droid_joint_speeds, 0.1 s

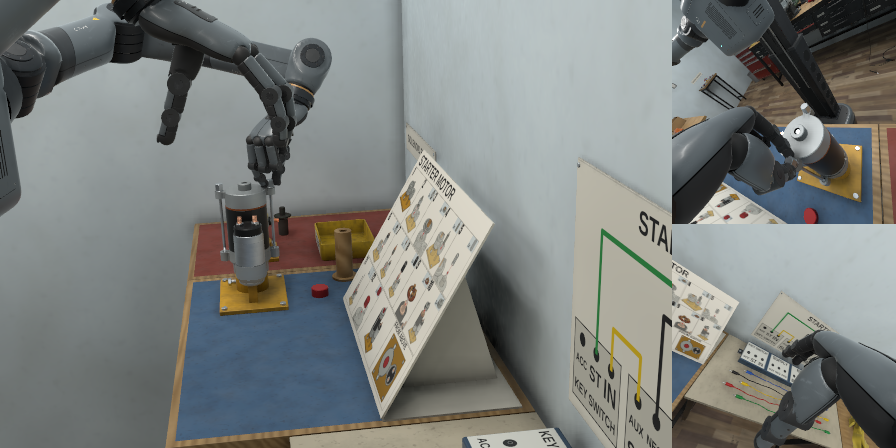R joints 57 79 -17 111 -102 96 -141, 501 -219 1285, 0 0 -100, 100 0 0, 96, tips 17 -13 122, 29 106 123, 6 107 125, -18 107 121. L joints 60 91 -78 74 -48 99 44, 446 429 1062, 1 -1 -100, 60 80 0, 0, tips 17 -36 123, 24 -57 124, 6 -45 63, -14 -42 56. Torso joints 734. Base. Camera 675 -1080 1461, -7 95 -31, 100 6 -5

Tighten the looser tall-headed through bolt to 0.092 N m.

[-0.01, 0.01, 0.01, 0.01, 0.01, 0.00, 0.00, 0.00, 0.000, 0.000, 0.000, 0.000, 0.000, 0.000, 0.000, 0.000, 0.000, 0.000, 0.000, 0.000, 0.01, -0.02, 0.00, -0.01, -0.05, 0.07, -0.08, 1.00, 0.000, 0.000, 0.000, 0.000, 0.000, 0.000, 0.000, 0.000, 0.000, 0.000, 0.000, 0.000, 0.000, 0.000, 0.000, 0.00]
